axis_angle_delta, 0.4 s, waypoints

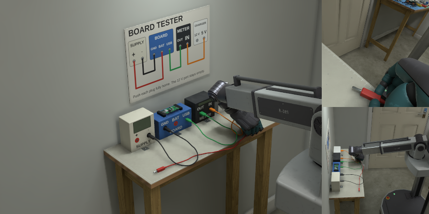R 560 -244 -6, 11 -31 -94, -97 -23 -4, 0, tips 18 37 103, 19 58 103, 6 35 83, -8 30 75, -17 31 66. Base. Camera -550 1185 1041, 67 -58 -46, -67 -74 -4

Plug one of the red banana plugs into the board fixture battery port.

position: 0.0 0.0 -0.1; thumb: 0.1 0.9 -0.4; index: 0.2 -0.9 -0.4; middle: 0.1 -0.2 -0.7; ring: 0.0 -0.2 -0.6; little: 0.2 -0.1 -0.7
